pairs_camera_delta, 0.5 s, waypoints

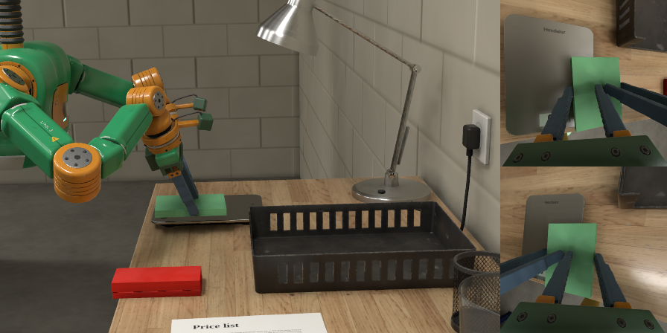R -108 65 1512, 31 77 56, 7 56 -82, 39. L -114 47 1580, 38 92 -5, 10 -9 -99, 39. Camera 504, -2 -97 -25

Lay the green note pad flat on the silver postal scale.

R: position x=+39 y=-10 z=+79 rotation rx=+1.4 ry=+2.6 rz=+0.7 grip=-3 | L: position x=+44 y=-8 z=+71 rotation rx=-0.7 ry=+3.6 rz=+0.9 grip=-3
